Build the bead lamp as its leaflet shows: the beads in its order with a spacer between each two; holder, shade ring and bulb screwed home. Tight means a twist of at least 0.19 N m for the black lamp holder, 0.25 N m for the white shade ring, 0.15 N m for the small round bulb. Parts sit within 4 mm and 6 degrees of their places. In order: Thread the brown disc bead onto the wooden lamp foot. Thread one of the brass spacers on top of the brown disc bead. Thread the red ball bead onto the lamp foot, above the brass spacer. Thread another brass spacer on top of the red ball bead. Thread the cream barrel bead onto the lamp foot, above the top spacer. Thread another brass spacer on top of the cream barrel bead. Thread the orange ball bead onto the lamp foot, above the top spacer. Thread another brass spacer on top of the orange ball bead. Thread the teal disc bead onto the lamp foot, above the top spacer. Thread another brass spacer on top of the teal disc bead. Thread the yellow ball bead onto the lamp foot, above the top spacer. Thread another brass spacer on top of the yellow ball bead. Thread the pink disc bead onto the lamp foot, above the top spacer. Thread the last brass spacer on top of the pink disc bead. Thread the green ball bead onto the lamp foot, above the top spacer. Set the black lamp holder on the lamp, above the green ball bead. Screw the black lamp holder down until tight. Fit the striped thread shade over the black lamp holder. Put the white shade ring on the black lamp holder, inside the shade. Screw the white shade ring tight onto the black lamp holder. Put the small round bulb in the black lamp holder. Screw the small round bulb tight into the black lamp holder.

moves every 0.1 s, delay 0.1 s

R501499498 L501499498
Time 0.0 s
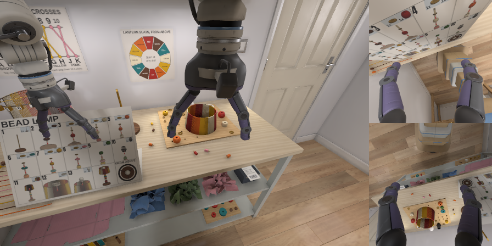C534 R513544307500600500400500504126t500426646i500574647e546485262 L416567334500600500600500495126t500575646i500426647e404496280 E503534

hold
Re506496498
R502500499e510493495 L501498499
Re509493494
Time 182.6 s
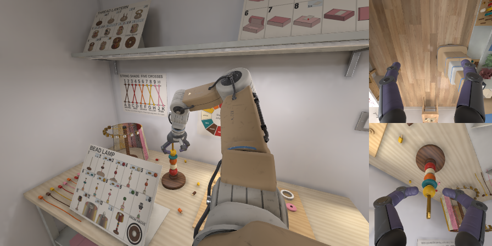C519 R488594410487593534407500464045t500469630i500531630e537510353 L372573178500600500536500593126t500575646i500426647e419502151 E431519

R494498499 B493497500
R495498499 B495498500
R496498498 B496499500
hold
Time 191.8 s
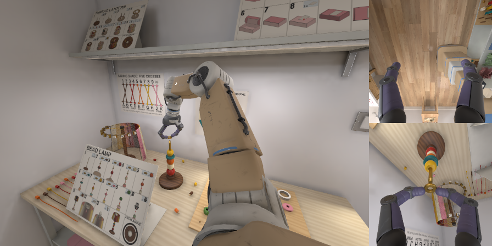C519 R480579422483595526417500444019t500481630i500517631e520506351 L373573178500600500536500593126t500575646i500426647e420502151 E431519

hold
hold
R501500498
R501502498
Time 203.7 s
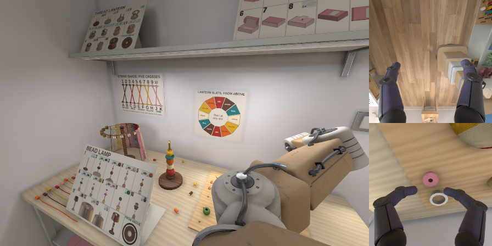C519 R619635377509599510427500568051t500466632i500534633e589541326 L372573178500600500536500593126t500575646i500426647e419503152 E431519

R500507499501502500500
hold
R501499498
hold
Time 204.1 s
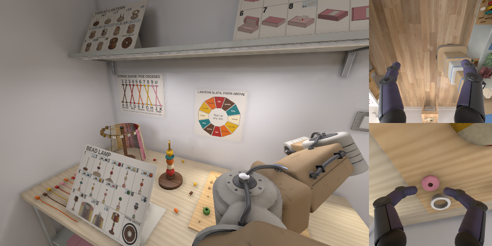C519 R618639377510599510431499573051t500466632i500534633e589545326 L372573178500600500536500593126t500575646i500426647e419503151 E431519

hold
R500502499
R500507499
R500509499
R500509499
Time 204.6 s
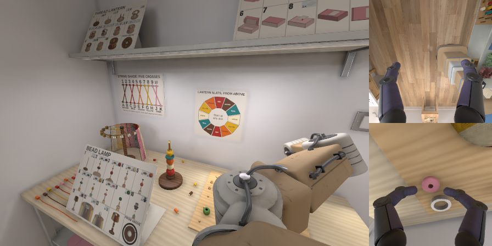C519 R618641377510599510431500572051t500466632i500534633e589546326 L372573178500600500536500593126t500575646i500426647e419503152 E431519

R500507499
R500505499
R501503499
R501500499
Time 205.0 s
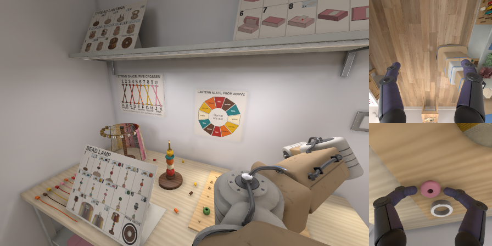C519 R618644377510599510431499572051t500466632i500534633e589548327 L372573178500600500536500593126t500575646i500426647e419503152 E431519

hold
L501499499
Rt500502499i500497498
R501500499t500508499i500491499
R501501499t500503499i500495499
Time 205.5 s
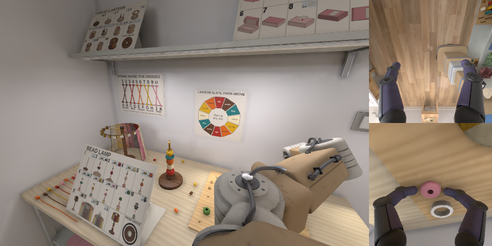C519 R618645377510599510431499572048t500467631i500532632e589549327 L372573179500600500536500593126t500575646i500426647e419503152 E431519

Rt500505498i500492497
Rt500509496i500487495
Rt500509497
Ri500490497
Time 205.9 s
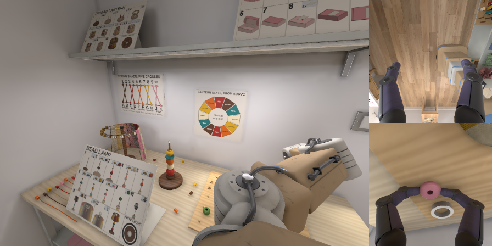C519 R618645377510599510431500572036t500473629i500525630e589549327 L372573178500600500536500593126t500575646i500426647e419503152 E431519

Rt500505499i500492498
Rt500503499i500496499
Rt500503499
R500495499
R500490499
R496479501500499500500
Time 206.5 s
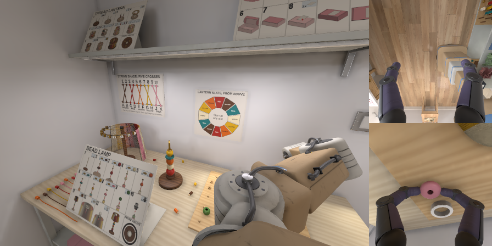C519 R618645377510599510431499572036t500473630i500526630e589549327 L372573178500600500536500593126t500575646i500426647e419503152 E431519

R490468504500497500500
R480463508500494500500
R471464513500490500500t500504498i500494498
R464467516500487500500t500505498i500493498
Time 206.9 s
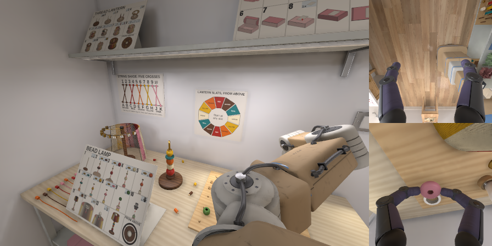C519 R614633379510599510428500569036t500473630i500526630e589540325 L372573178500600500536500593126t500575646i500426647e419503152 E431519

R461469517499486501500t500506498i500492497
R459472518500487501500i500490497
R458473518500487501500t500507498i500489496
R458474516500487501500
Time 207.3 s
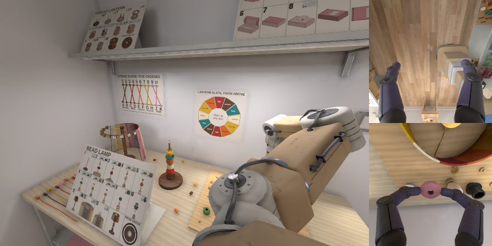C519 R595619388508599512415500552035t500474630i500526630e586530328 L372573178500600500536500593126t500575646i500426647e419503151 E431519

R456474516500486501500
R457476515500486500500t500507497
R456476515500486500500
R455477514500486501500
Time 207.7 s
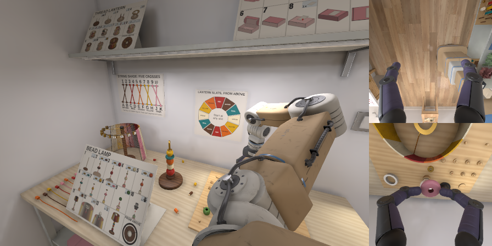C519 R576608395505599513406501533034t500474630i500525630e580524333 L372573178500600500536500593126t500575646i500426647e419503151 E431519

R455477513500487501500
R454478512500486501500e476485515
R453479512500485501500
R454480512500486501500e472485515
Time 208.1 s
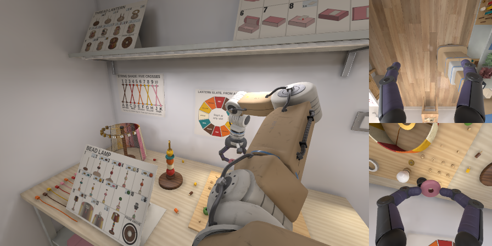C519 R556599401502599514401500513034t500474630i500525630e571518340 L372573178500600500536500593126t500575646i500426647e419502151 E431519

R454480511500486501500e470486514
R453481511501485500500e469489514
R453482512501485501500t500506498i500491497
R454482512500485501500t500507497i500490496
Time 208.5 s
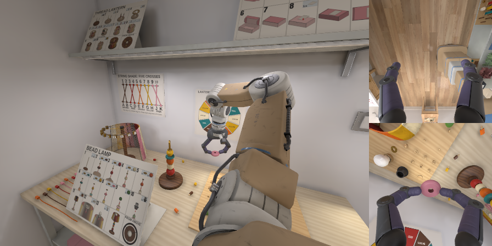C519 R535591406499599514400501491034t500474630i500525630e558512346 L372573178500600500536500593126t500575646i500426647e419503151 E431519

R453483512500485501500
R453484513501485501500
R452484513501485501500
R452484513500485500500
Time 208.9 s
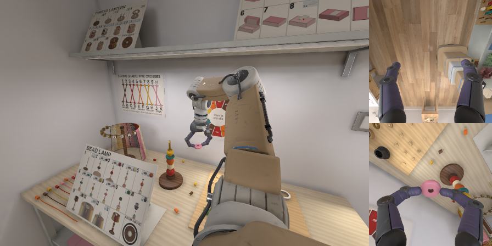C519 R514585412496599513405500469034t500475630i500525630e542509351 L372573178500600500536500593126t500575646i500426647e419502151 E431519

R452486513500485500500
R453487513501485501500
R456489513501486502500
R463491511501490501500
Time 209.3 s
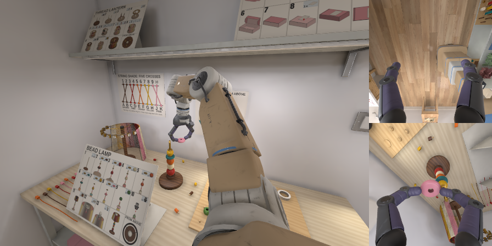C519 R493580417493599511414500449034t500475630i500525630e520509353 L373573178500600500536500593126t500575646i500426647e420502151 E431519

R471494509
R480496506
R489499503
R496499501t500506497
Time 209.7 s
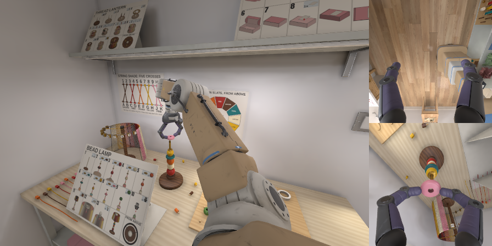C519 R482578421493599511417500444034t500475630i500525630e505515353 L373573178500600500536500593126t500575646i500426647e420502150 E431519

Rt500504498i500493498
R501498498t500503499i500495499
hold
hold
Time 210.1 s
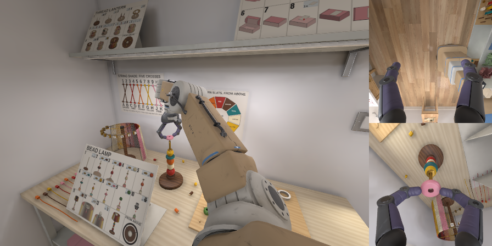C519 R481579422492599511417500444034t500475630i500525631e504516354 L373573178500600500536500593126t500575646i500426647e420502150 E431519

R501500498
R501502498
R501503498
R501504497
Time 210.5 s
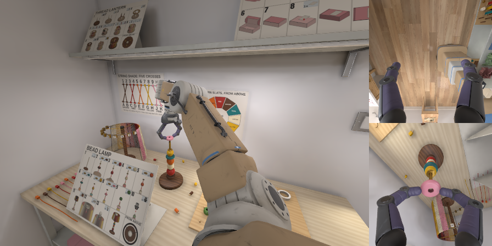C519 R481580422492599512417500444034t500475630i500525631e504516354 L373573178500600500536500593126t500575646i500426647e420502151 E431519

R501504497
R501503498
R501503498
R501504498
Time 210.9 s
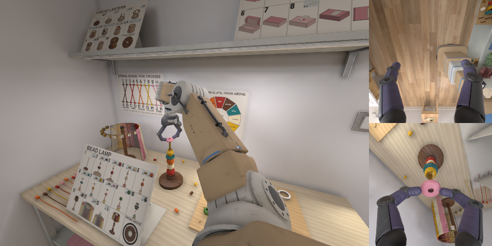C519 R481582422492599512417500444034t500475630i500525631e505517354 L373573178500600500536500593126t500575646i500426647e420502151 E431519

R501502498
R501500498
hold
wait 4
R502498498
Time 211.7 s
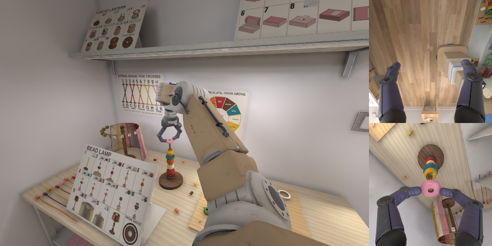C519 R481583422492599512417500444034t500475630i500525631e505517354 L373573178500600500536500593126t500575646i500426647e420502151 E431519

hold
hold
R501505497
R501513497
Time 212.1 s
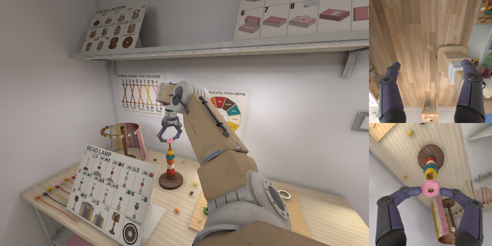C519 R481584422492599512417500444034t500475630i500525631e506517354 L373573178500600500536500593126t500575646i500426647e420502151 E431519

R501520498
R501522498
R501516498
R501508498i500495498
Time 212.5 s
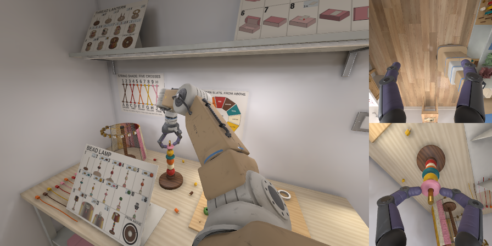C519 R481593421492599511417500444034t500475630i500525631e508519356 L373573178500600500536500593126t500575646i500426647e420502150 E431519

hold
hold
hold
Rt500502499i500496498
Rt500501500i500499500
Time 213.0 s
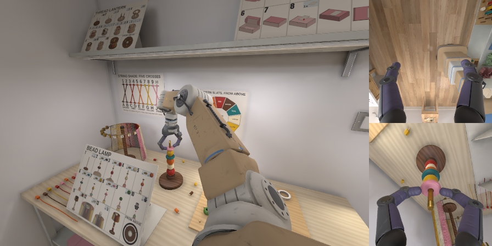C519 R481594421492599512417500444034t500475630i500525631e508520357 L373573178500600500536500593126t500575646i500426647e420502151 E431519

Rt500499500i500501500
Rt500497500i500504500
Rt500494500i500506500
Rt500493502i500508502
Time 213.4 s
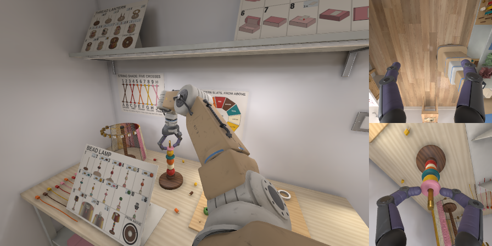C519 R481594421492599512417500444035t500474630i500525631e508520357 L373573178500600500536500593126t500575646i500426647e420502151 E431519

hold
Rt500497501i500503501
R501497497
R505493492
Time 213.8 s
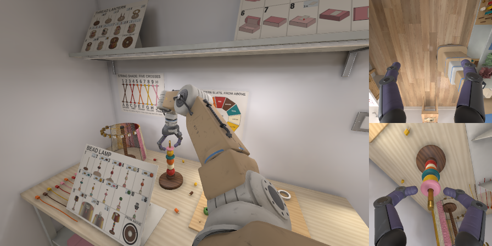C519 R481594421492599512417500444050t500467632i500533632e508520357 L373573178500600500536500593126t500575646i500426647e420502151 E431519

R509488486
R513483479
R516481476
R514483479
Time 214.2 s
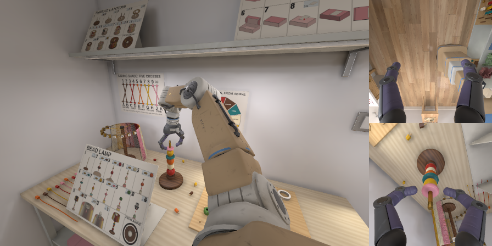C519 R484590417492599512417500444050t500466632i500533632e515514355 L373573178500600500536500593126t500575646i500426647e420502150 E431519

R510487485
R505493491
hold
R501498498
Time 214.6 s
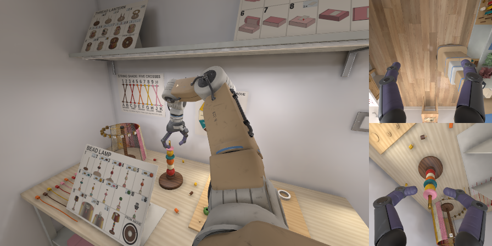C519 R488585411492599512417500444050t500466632i500533632e523509353 L372573178500600500536500593126t500575646i500426647e420502151 E431519

hold
hold
R502498497 B501500500
R503498497 B503500500
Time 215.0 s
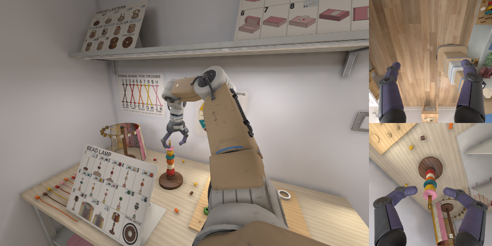C519 R488585411492599512417500444050t500466632i500533632e523509353 L373573178500600500536500593126t500575646i500426647e420502151 E431519

R505498497 B504500500
R506499496 B506499500
R509498494 B508499500
R510499494 B510500500
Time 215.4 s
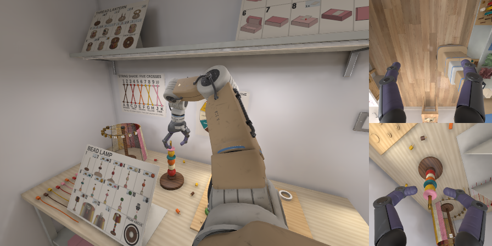C519 R490585410492599512417500444050t500466632i500533632e525508353 L372573178500600500536500593126t500575646i500426647e420502151 E431519

R510498494 B511500500
R512498493 B513499500
R513498493 B514499500
R514499492 B515499500
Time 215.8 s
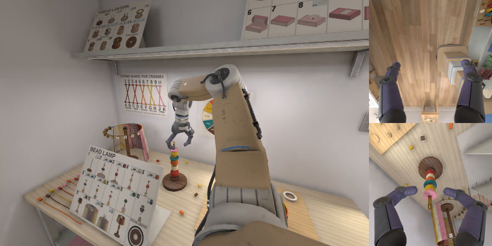C519 R494585408492599512417500444050t500466632i500533632e530508352 L372573178500600500536500593126t500575646i500426647e420502151 E431519

R515498491 B516499500
R515498491 B516499500
R515498492 B516499500
R516498492 B516499500
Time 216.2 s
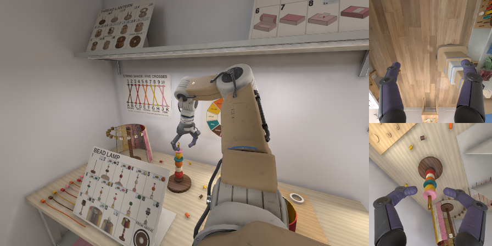C519 R501585405492599512417500444050t500466632i500533632e538507351 L372573178500600500536500593126t500575646i500426647e420502150 E431519

R516498492 B516499500
R515499491 B516499500
R514498492 B516499500
R513498493 B514499500
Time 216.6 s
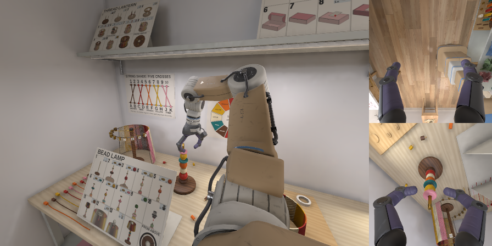C519 R506585402492599512417500444050t500466632i500533632e544508349 L372573178500600500536500593126t500575646i500426647e419502151 E431519

R513498493 B513499500
R512498493 B512499500
R510498494 B511499500
R509498495 B509500500
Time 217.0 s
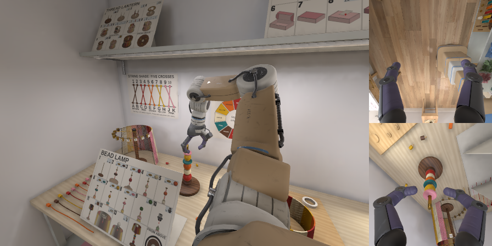C519 R512585400492599512417500444050t500466632i500533632e550508347 L372573178500600500536500593126t500575646i500426647e420502151 E431519

R507499495 B507500500
R506498495 B506500500
R505498497 B504500500
hold
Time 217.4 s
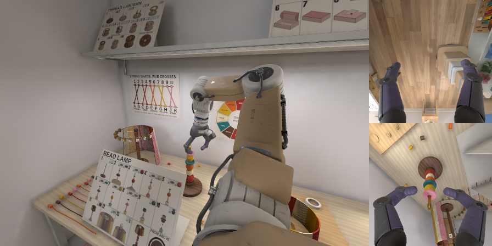C519 R515585398492599512417500444050t500466632i500533632e553508346 L372573178500600500536500593126t500575646i500426647e420502151 E431519

hold
R502499498i500499498
R509501496500499500500t500505498i500495498
R518505495500497500500
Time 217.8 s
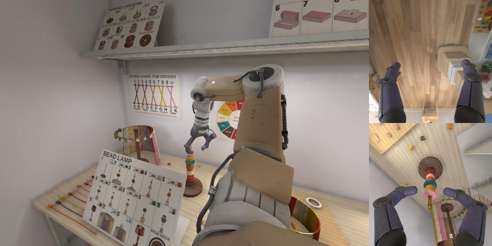C519 R515586398492599512417500444049t500466632i500532631e553508346 L372573178500600500536500593126t500575646i500426647e419502151 E431519

R531510492499488500500i500495500
R541514490499480499500i500495500
R547516490499476498500t500504500i500499500
R548516492499475498500t500507499i500496498
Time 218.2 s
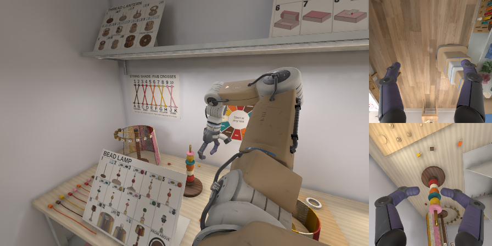C519 R527590396491599509428500431040t500471630i500527631e561509342 L372573178500600500536500593126t500575646i500426647e419502151 E431519

R548517495498475498500t500501500i500498500
R549517497499475497500t500502499i500494498
R549516499500476497500t500497501i500501501
R550515500500476498500t500501499i500497499
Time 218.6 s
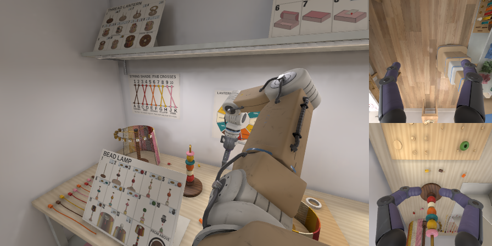C519 R550599394491600503462500408031t500475629i500523629e566510339 L372573178500600500536500593126t500575646i500426647e419503151 E431519

R550516500500475498500t500500501i500502501
R548516500500476497500i500501501
R548516500500477497500
R548517499501477497500
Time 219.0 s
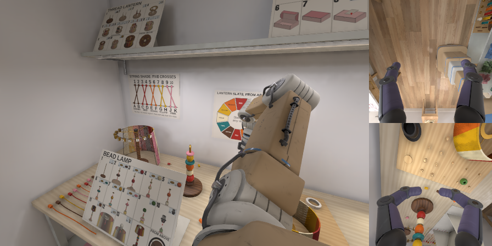C519 R568606395492600500493499400032t500475630i500524630e567513341 L372573178500600500536500593126t500575646i500426647e419503151 E431519

R547519497501477497500
R546521494501478498500
R543524489502478498500
R540528485502478498500
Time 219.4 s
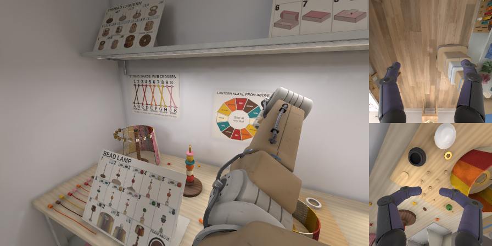C519 R589615394496600498526499404033t500475630i500524631e568521344 L372573178500600500536500593126t500575646i500426647e419503151 E431519

R532531481502479497500
R526534480502480497500
R516532483501485498500
R508527488501491499500
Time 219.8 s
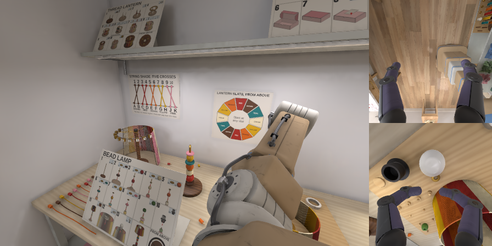C519 R604629387499600499556500417033t500475630i500524631e573529343 L372573178500600500536500593126t500575646i500426647e419503151 E431519

R503520493
R502512496
R501505498
hold
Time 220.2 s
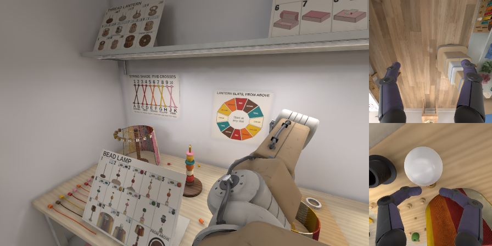C519 R606639383500600500562500422033t500475630i500524631e575535343 L372573178500600500536500593126t500575646i500426647e419503151 E431519

hold
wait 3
R500499500
hold
hold
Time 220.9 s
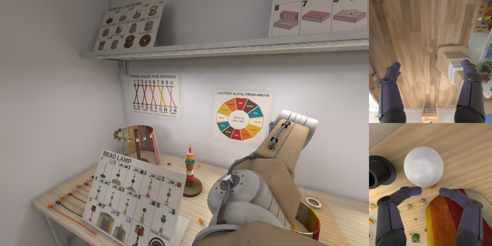C519 R606639384500600500562500422033t500475630i500524631e575536343 L372573178500600500536500593126t500575646i500426647e419503151 E431519

hold
R501503498500496500500
R502508498500493500500
R501510498500494500500
R501509499
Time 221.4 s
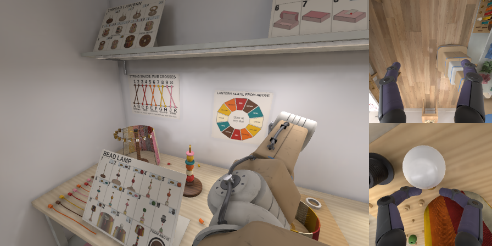C519 R606641384500600500566500425033t500475630i500524631e575537344 L372573178500600500536500593126t500575646i500426647e419503151 E431519

R500507499
R500505499
hold
hold
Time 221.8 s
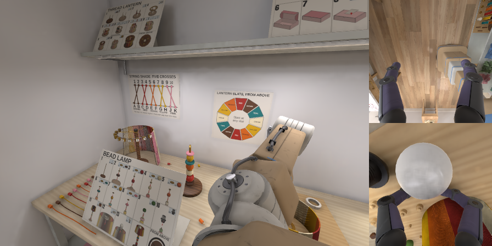C519 R606645383500600500568500426033t500475630i500524631e575541344 L372573178500600500536500593126t500575646i500426647e419503151 E431519

hold
Rt500505500i500495500
hold
Ri500495500
Rt500503500i500495500
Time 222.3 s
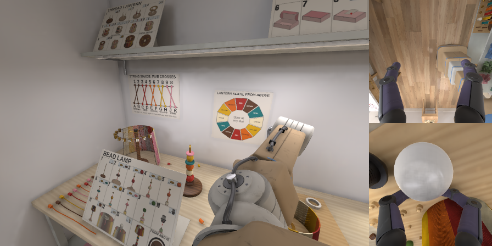C519 R606645384500600500568500426026t500479630i500521631e575541344 L372573178500600500536500593126t500575646i500426647e419503151 E431519

Ri500495500
Rt500503500i500495500
Rt500499499i500498499
Rt500501498i500495497
hold
